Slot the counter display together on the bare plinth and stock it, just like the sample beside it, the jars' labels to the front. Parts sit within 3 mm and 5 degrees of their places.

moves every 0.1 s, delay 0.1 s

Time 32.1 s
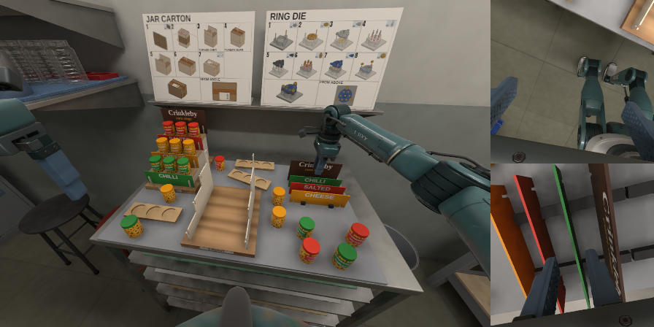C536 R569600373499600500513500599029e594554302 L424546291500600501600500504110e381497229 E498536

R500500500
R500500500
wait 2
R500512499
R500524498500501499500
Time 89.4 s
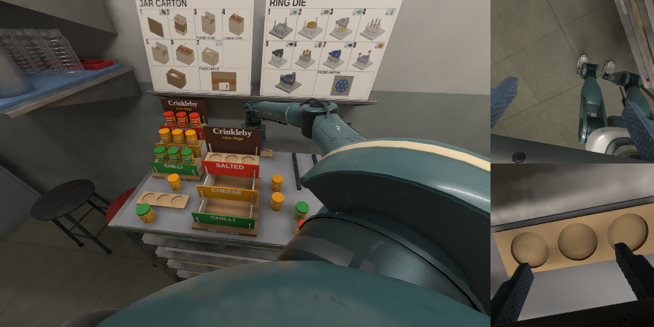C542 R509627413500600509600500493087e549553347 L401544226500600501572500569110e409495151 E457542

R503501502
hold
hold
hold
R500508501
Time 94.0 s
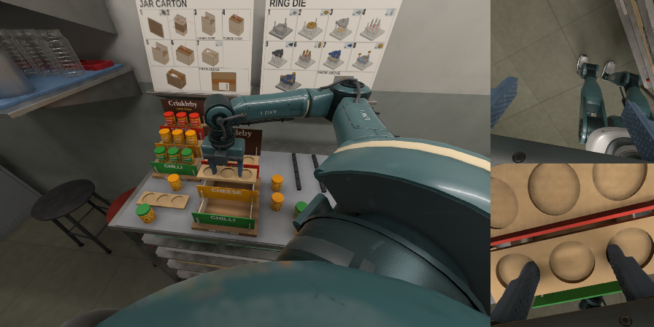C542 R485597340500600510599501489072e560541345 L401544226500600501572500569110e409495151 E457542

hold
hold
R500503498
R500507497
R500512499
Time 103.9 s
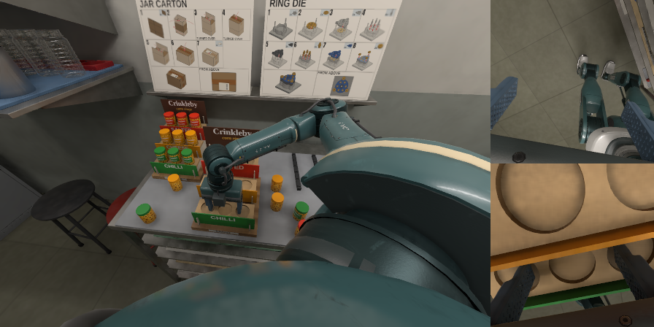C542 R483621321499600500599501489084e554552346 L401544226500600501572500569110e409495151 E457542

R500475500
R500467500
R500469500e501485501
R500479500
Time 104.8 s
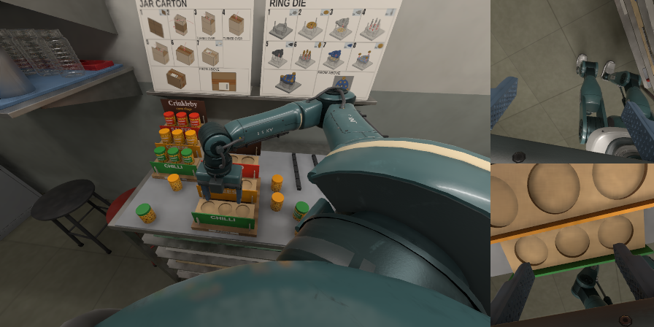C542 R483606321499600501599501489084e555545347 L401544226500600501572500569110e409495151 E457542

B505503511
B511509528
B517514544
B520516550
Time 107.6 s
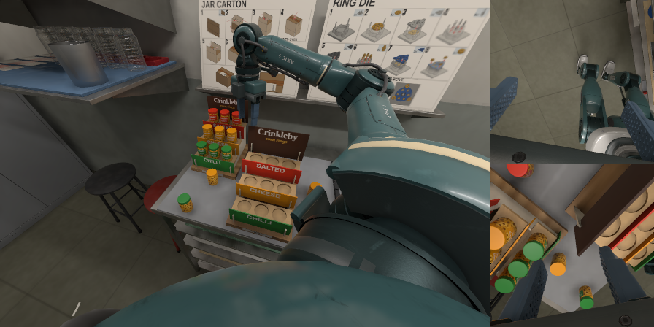C542 R502567376500600499560499420056e567535343 L401544226500600501572500569110e409495151 E457542

R513522540502510500500
R511537536502510500500
R511548532502511500500
R509552528501511500500
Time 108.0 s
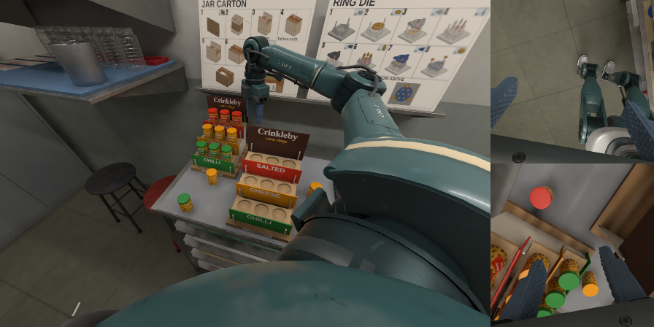C542 R508578393500600500546500411056e564536344 L401544226500600501572499569110e409495151 E457542

R509554525501511500500
R508555523501511500500
R507553520501510500500
R506547517501509500500
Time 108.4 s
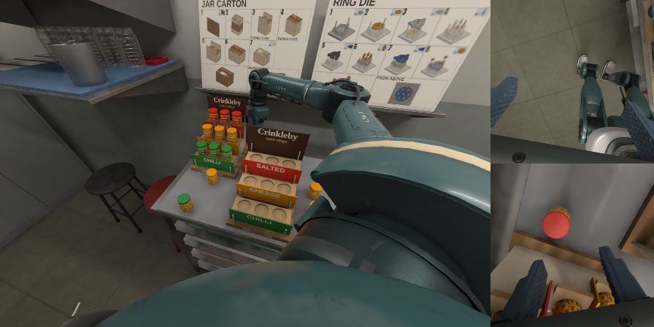C542 R512601404500600500530500405056e560542345 L401544226500600501572500569110e409495151 E457542

R504537513501507500500
R503526509501505500500
R502513505
hold
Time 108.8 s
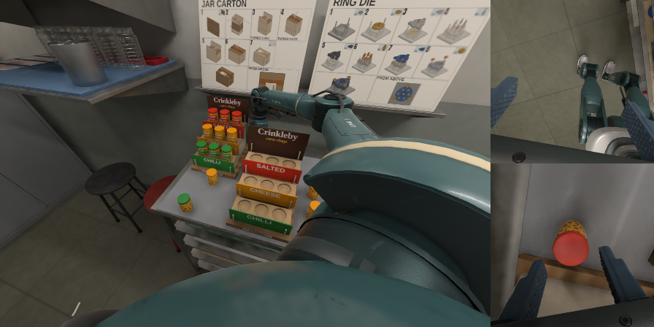C542 R514615409500600501521501402056e555549346 L401544226500600501572500569110e409495151 E457542

hold
hold
hold
R500513500500501500500
R500524500
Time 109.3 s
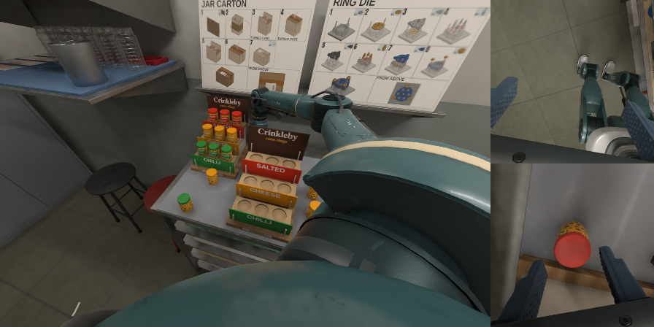C542 R513616409500600501521501402056e554550346 L401544226500600501572500569110e409495151 E457542

R500524500
R500517500
R499509500
R500503500
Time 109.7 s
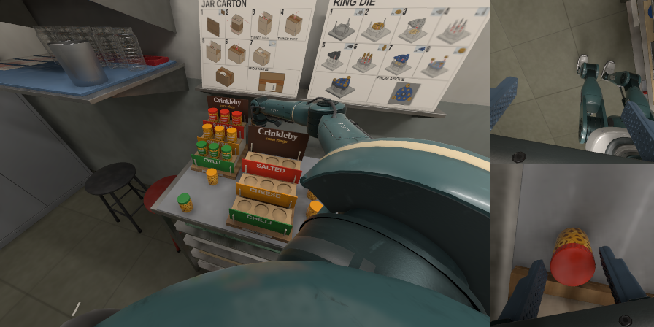C542 R513625409500600501521501402056e552553346 L401544226500600501572500569110e409495151 E457542

hold
hold
R500500500500501500484
hold
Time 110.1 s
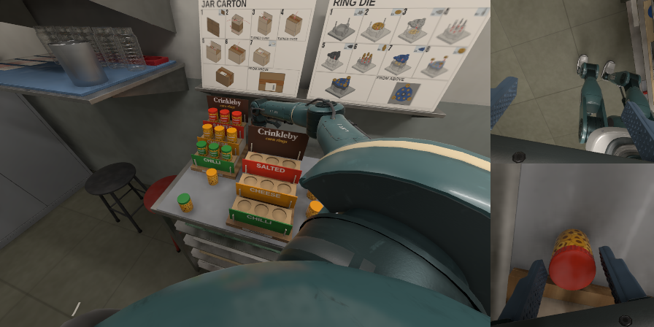C542 R513626409500600501520501402056e552553346 L401544226500600501572500569110e409495151 E457542

hold
hold
R499494498
R499485496500499500496
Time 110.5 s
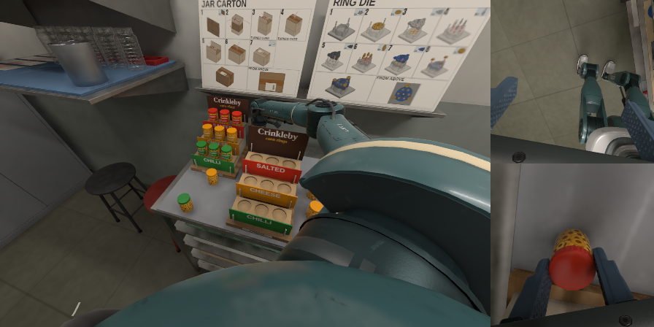C542 R513626409500600501520501402043e552553346 L401544226500600501572500569110e409495151 E457542

R497478489
R494477478
R492480475
R493486478
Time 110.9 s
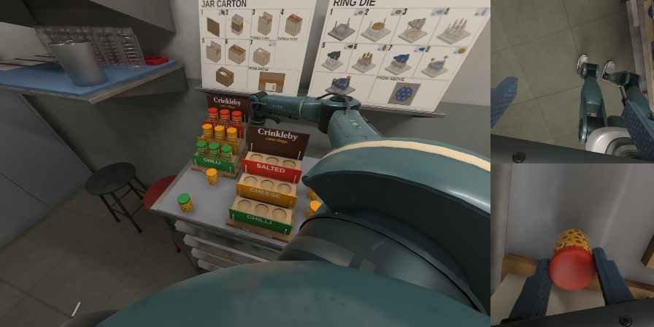C542 R512616402500600502520502402043e559549345 L401544226500600501572500569110e409495151 E457542

R495491486
R498497494
hold
R500500500
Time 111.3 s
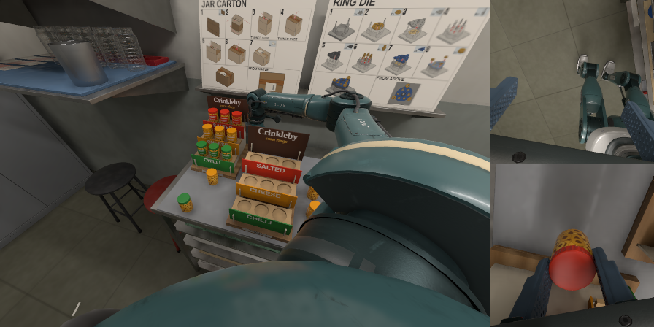C542 R510613397500600501520501402043e563547344 L401544226500600501572500569110e409495151 E457542

hold
B500500496
B500500484
B500500467
B500500452
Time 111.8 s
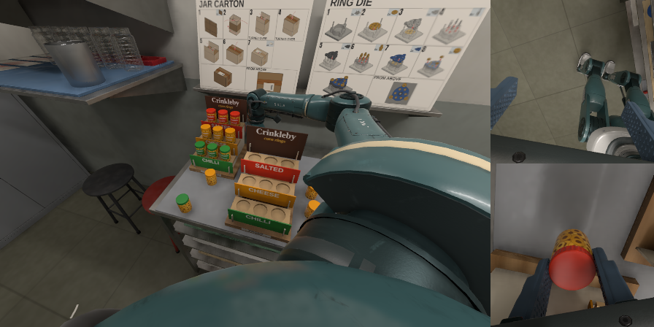C542 R510613397500600501520501402043e564547344 L401544226500600501572499569110e409495151 E457542

B500499441
B500499436
B500500436
B500500441
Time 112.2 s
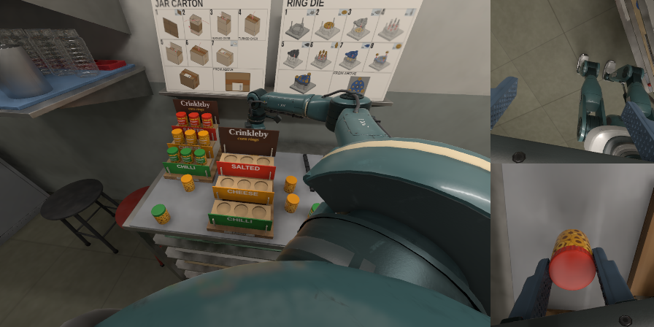C542 R510613397499600501520501402043e563547344 L401544226500600501572500569110e409495151 E457542

B500500452
B500500466
B501500482
hold
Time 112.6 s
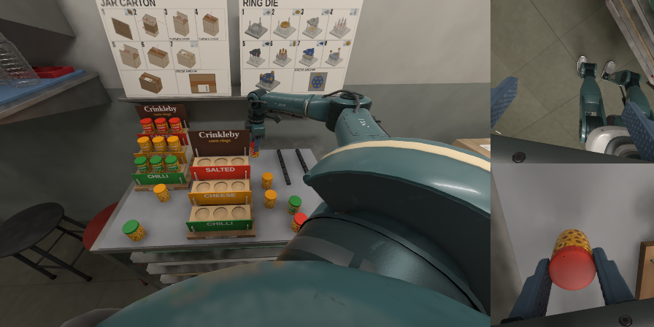C542 R510613397499600501520501402043e563547344 L401544226500600501572500569110e409495151 E457542

hold
hold
hold
hold
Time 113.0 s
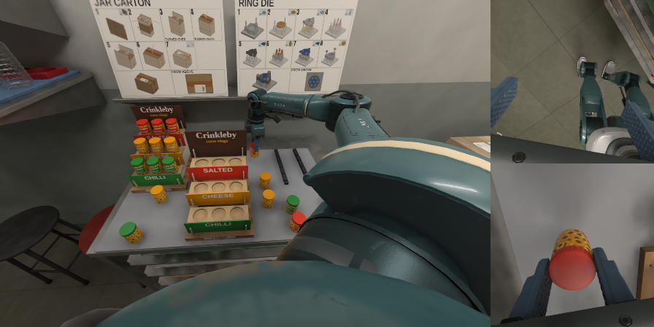C542 R510613397500600501520501402043e563547344 L401544226500600501572500569110e409495151 E457542

hold
R493487495500496500500
R486473489500491500500
R480463484500487500500
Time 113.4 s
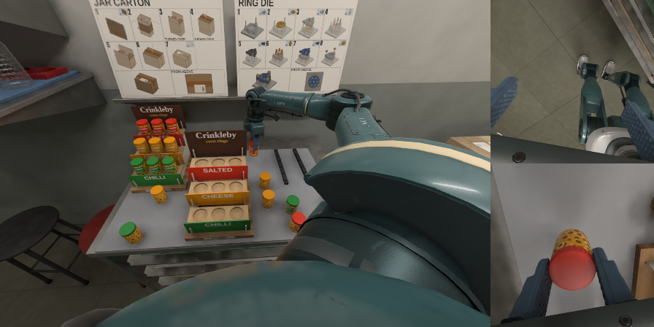C542 R508609396499600501525501403043e563547344 L401544226500600501572500569110e409495151 E457542

R476457481500484500500
R474454480500483500500
R475454480499483500500
R475454480499484499500
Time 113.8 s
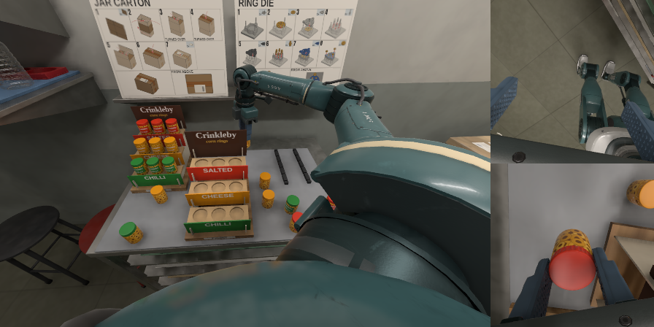C542 R497590387499600502547502412043e562542345 L401544226500600501572500569110e409495151 E457542

R474454481500484499500
R474455480500483500500
R474455479500483500500e480480502
R474457477500483500500e479477501
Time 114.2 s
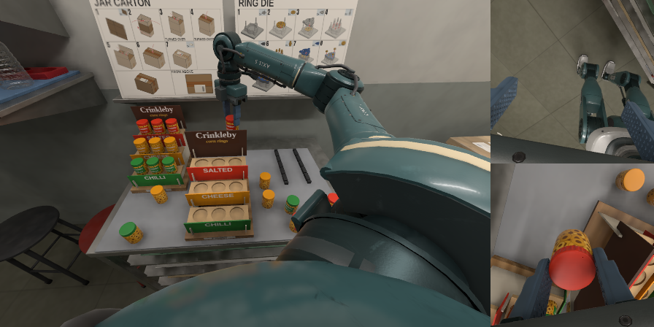C542 R486570378500600502568501427043e554536347 L401544226500600501572500569110e409495151 E457542

R473461473500483500500e482472498
R473474467500483500500e484473497
R474486461499483500500e487478496
R475500461498484501500e488489498
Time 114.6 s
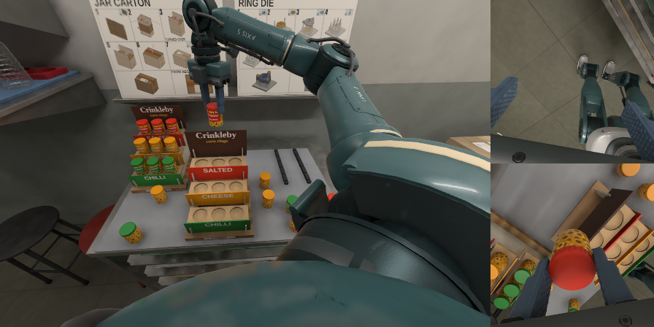C542 R475555365500600502585501447043e545524346 L401544226500600501572500569110e409495151 E457542

R476512465498485501500e486500501
R478525476499486500500e487506502
R481532489500488500500e487511503
R487531497501493500500e492513503
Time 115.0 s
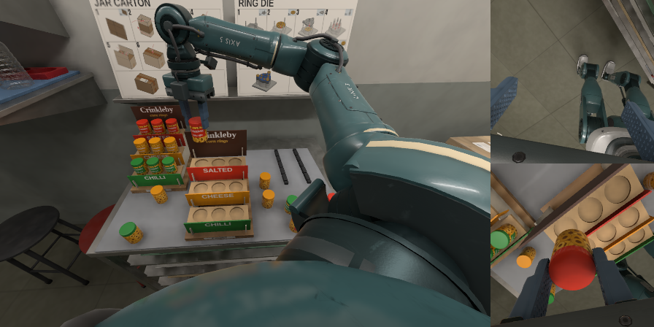C542 R465563352500600500595500468043e539522346 L401544226500600501572500569110e409495151 E457542

R494524501501497501500e498509502
R499513501
R500504501500499500500
hold
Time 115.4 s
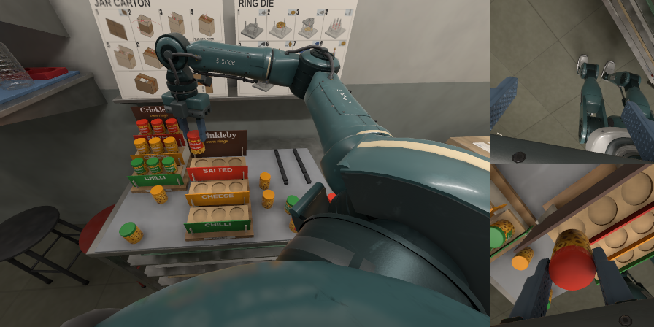C542 R462571352499600501596501472043e537527347 L401544226500600501572500569110e409495151 E457542

hold
hold
hold
R500515500
R500530500
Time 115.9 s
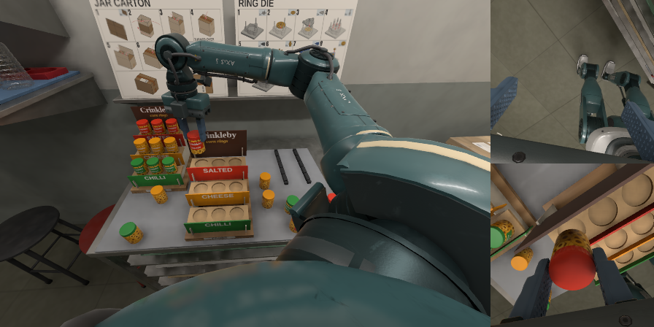C542 R462571352499600501596501473043e537527347 L401544226500600501572500569110e409495151 E457542

R500532500
R500526500
R500519500
R500512500
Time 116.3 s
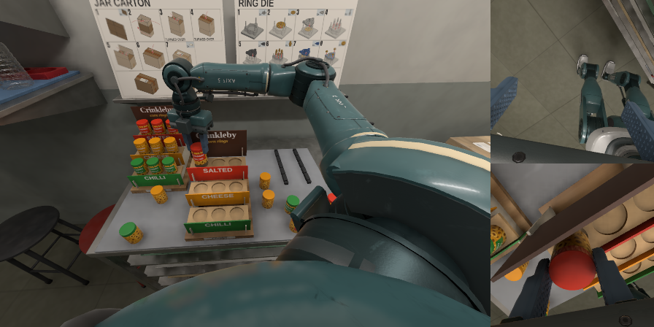C542 R462584352500600501596501473043e538532348 L401544226500600501572500569110e409495151 E457542

R500506500
hold
hold
R500499500500500500510
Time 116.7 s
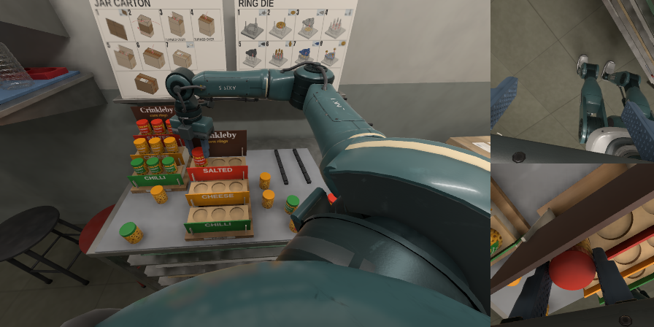C542 R462587352499600501596501473043e538533348 L401544226500600501572500569110e409495151 E457542

R500500500500500500508
R500500500
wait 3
R500498500
R500489500
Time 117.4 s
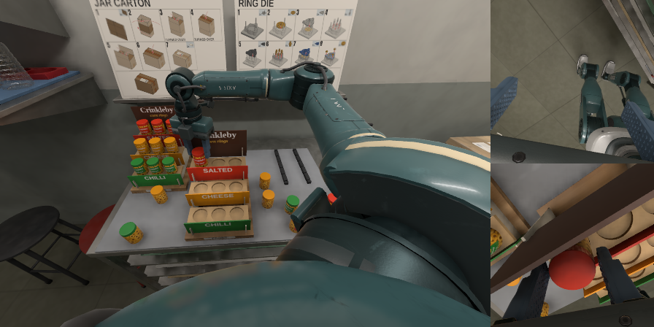C542 R462587352499600501596501473051e538533348 L401544226500600501572500569110e409495151 E457542

R500480499
R497481494
R493487488500499500500
R484496479500497499500
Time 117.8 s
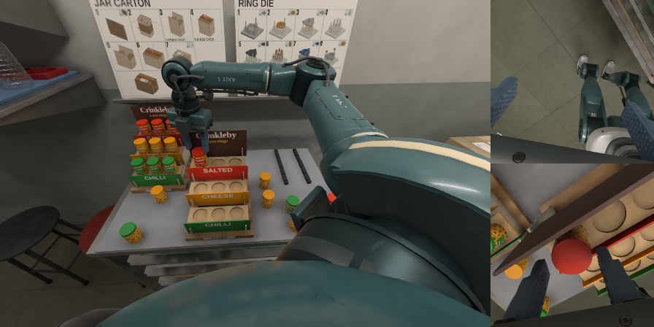C542 R461581351499600501596501473051e537531348 L401544226500600501572500569110e409495151 E457542

R475505470500495499500
R468516467500494500500
R463524467500492501500e462505494
R462529468500492501500
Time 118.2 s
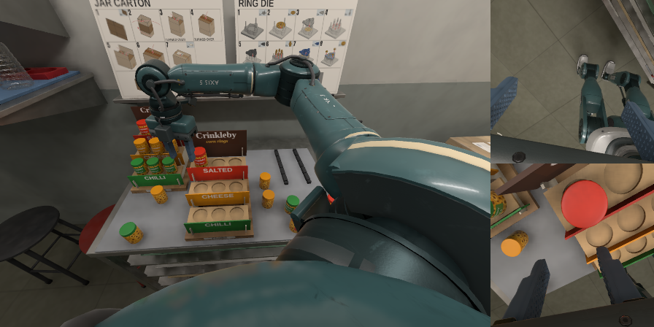C542 R452583339500600501598500480051e527531347 L401544226500600501572500569110e409495151 E457542

R462530470500492500500
R462531470500492500500
R462531470500492501500
R462531471500492501500
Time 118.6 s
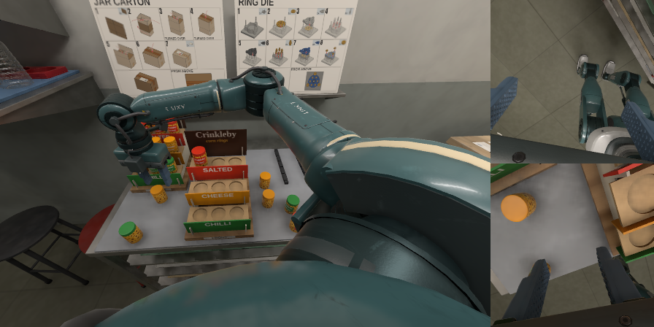C542 R435595325500600501600500492051e508535342 L401543226500600501572500569110e409494151 E457542

R462530471500492501500
R465528473500492500500
R469525477500493500500
R476520482500495501500
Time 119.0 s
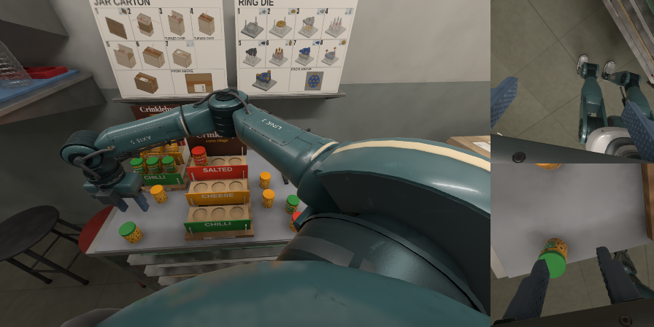C542 R418608312500600501600500505051e491543332 L401543226500600501572500569110e409494151 E457542

R484513487500497501500
R492506494
hold
R500500500
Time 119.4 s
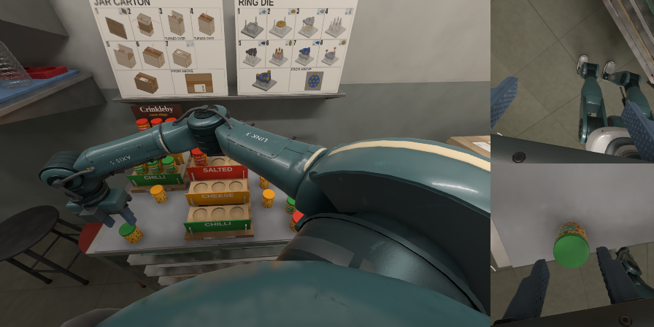C542 R410615306499600501599501510051e483547325 L401543226500600501572500569110e409494151 E457542

hold
hold
R500512500500499500505
R500524499500498500500
R500525499
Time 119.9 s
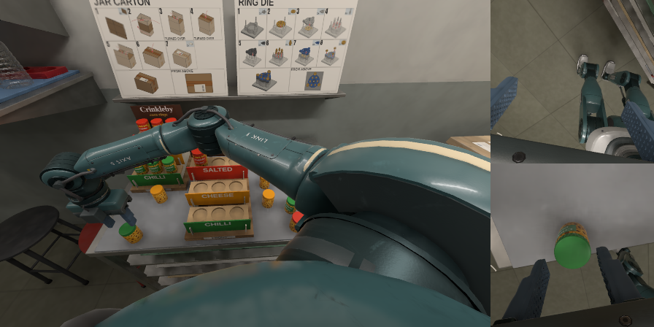C542 R410617306499600501599501511051e483548325 L401543226500600501572500569110e409494151 E457542

R500518500
R500510500
hold
hold
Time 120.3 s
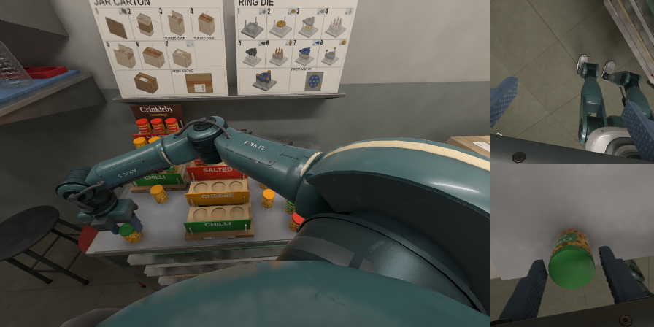C542 R410625305499600500599501512056e482553323 L401543226500600501572500569110e409494151 E457542

hold
R500499500500500500484
hold
R500500500
hold
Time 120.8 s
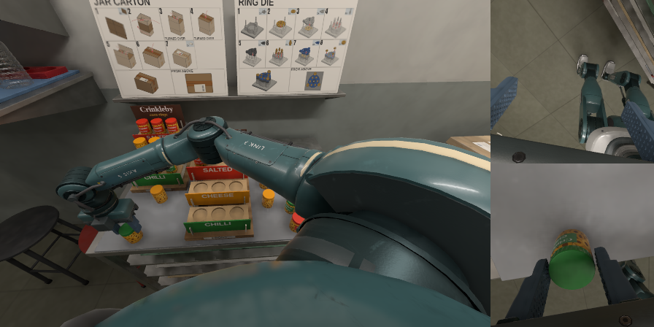C542 R410625305499600500599501512044e482553323 L401543226500600501572500569110e409494151 E457542

R501495500500498500500
R504486501500494500496
R511479503500486500500
R520478504500476500500
